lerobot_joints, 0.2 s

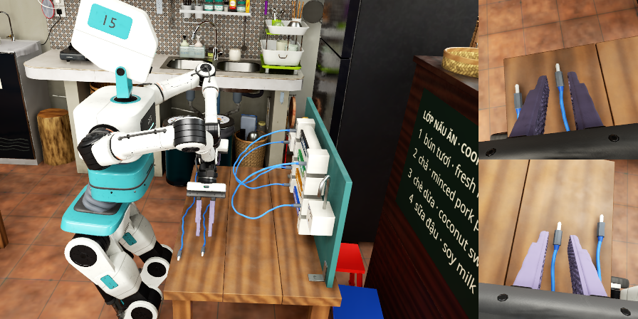R joints 112 15 -129 114 -83 87 -3, 367 -215 62, 1 -57 -82, -100 -3 0, 28. L joints 110 37 -130 124 -96 94 -6, 348 315 62, -1 58 -82, 100 1 0, 28. Torso joints 309. Base. Camera 493 -1317 885, -2 90 -44, 100 4 4
{"right_j1.pos": 111.8, "right_j2.pos": 15.1, "right_j3.pos": -128.9, "right_j4.pos": 113.8, "right_j5.pos": -82.9, "right_j6.pos": 87.2, "right_j7.pos": -2.9, "right_grip.pos": 22, "left_j1.pos": 109.9, "left_j2.pos": 37.4, "left_j3.pos": -129.7, "left_j4.pos": 124.5, "left_j5.pos": -96.0, "left_j6.pos": 93.9, "left_j7.pos": -6.5, "left_grip.pos": 22, "t1.pos": 309.3, "forward.pos": 0.0, "left.pos": 0.0, "turn_left.pos": 0.0}

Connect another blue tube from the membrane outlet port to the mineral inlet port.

{"right_j1.pos": 111.7, "right_j2.pos": 15.1, "right_j3.pos": -128.9, "right_j4.pos": 114.0, "right_j5.pos": -83.2, "right_j6.pos": 87.0, "right_j7.pos": -2.5, "right_grip.pos": 22, "left_j1.pos": 109.9, "left_j2.pos": 37.5, "left_j3.pos": -129.7, "left_j4.pos": 124.4, "left_j5.pos": -96.1, "left_j6.pos": 93.8, "left_j7.pos": -6.8, "left_grip.pos": 22, "t1.pos": 309.3, "forward.pos": 0.0, "left.pos": 0.0, "turn_left.pos": 0.0}
